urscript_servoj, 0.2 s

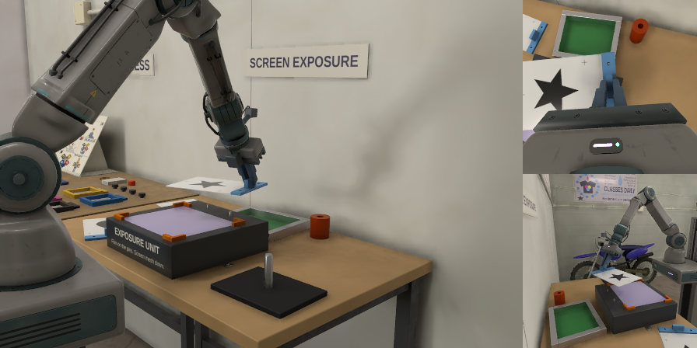R joints 12 34 37 109 120 -14 42, 632 193 197, 51 26 -82, 45 -89 0, 11. Torso joints 571. Camera -105 -836 446, 59 79 -19, 80 -60 1
servoj([0.2158, 0.5949, 0.6517, 1.9067, 2.0924, -0.2497, 0.7383])
rq_move(230)
set_torso([0.571])

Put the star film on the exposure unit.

servoj([0.3497, 0.7043, 0.8477, 1.8735, 2.1194, -0.2972, 0.4860])
rq_move(255)
